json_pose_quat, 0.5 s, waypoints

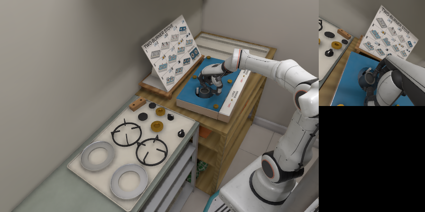R 564 -113 94, 0 -1 -100, 100 5 0, 20, tips 24 37 155, 24 96 156, 9 61 105, -14 58 94, -31 55 84. Base. Camera -77 595 942, 60 -36 -71, -58 -81 -8
{"arm": {"position": [0.564, -0.113, 0.094], "rotation": [0.005, 0.690, 0.724, -0.002], "gripper": 0.020, "thumb": [0.024, 0.037, 0.155], "index": [0.024, 0.096, 0.156], "middle": [0.009, 0.061, 0.105], "ring": [-0.014, 0.058, 0.094], "little": [-0.031, 0.055, 0.084]}, "base": [0.000, 0.000, 0.000]}

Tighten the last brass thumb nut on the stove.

{"arm": {"position": [0.528, -0.099, 0.092], "rotation": [0.002, 0.454, 0.891, -0.002], "thumb": [0.023, 0.037, 0.155], "middle": [0.009, 0.062, 0.105], "ring": [-0.014, 0.058, 0.093], "little": [-0.030, 0.055, 0.084]}}
